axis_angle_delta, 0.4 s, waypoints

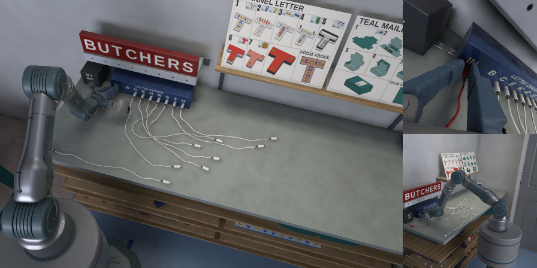R 775 -16 43, 89 -27 -37, -15 -94 31, 13. Base. Camera -260 -477 1255, 57 1 -82, 12 -99 7

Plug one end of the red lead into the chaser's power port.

position: -0.6 0.2 0.6; rotation: 0.20 -0.72 0.66 0.4; gripper: 2.5
base: 0.0 0.0 0.0
